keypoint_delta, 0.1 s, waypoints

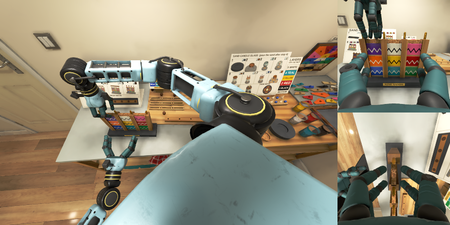R -297 446 311, 0 100 -1, 0 1 100, 28, tips 18 -22 131, 19 22 131, -19 22 131, -19 -22 131. L -222 509 197, 1 -9 100, 100 0 -1, 110, tips 19 63 131, 19 -63 131, -19 -63 131, -19 63 131. Base. Head -49 55. Camera 658, 0 82 57, 100 0 0

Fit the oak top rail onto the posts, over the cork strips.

R577454516498500496498500505t500500500i500500500m500500500 L500499500496501500505502500i500500500m500500499r500500500 B500499501 E502497
